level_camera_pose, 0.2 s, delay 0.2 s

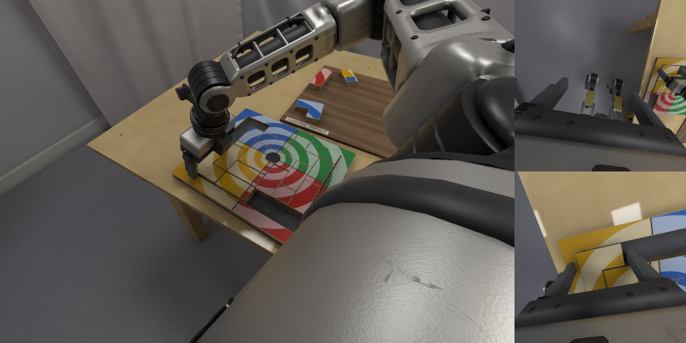R -116 393 347, -22 96 15, 56 0 83, 91. L -327 122 87, 0 100 0, 70 0 72, 110. Base. Head -46 52. Camera 1190, 0 78 62, 100 0 0
R471598337478596515556500583091 L418531272500600500570500572110 B500500500 E500500

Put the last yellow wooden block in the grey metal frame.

R474591340482597515565500576091 E501500
